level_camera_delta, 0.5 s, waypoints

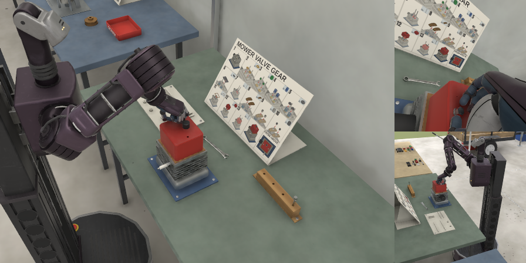R -65 874 933, 0 100 0, 100 0 3, 9, tips 14 24 91, 15 55 91, 5 36 62, -8 34 56, -18 33 50. Base. Camera 1080, 1 70 71, 100 -1 0

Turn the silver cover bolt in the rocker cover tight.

R502500499500484500499t500502500i500498500m500500499r500499500l500500500 B500500500
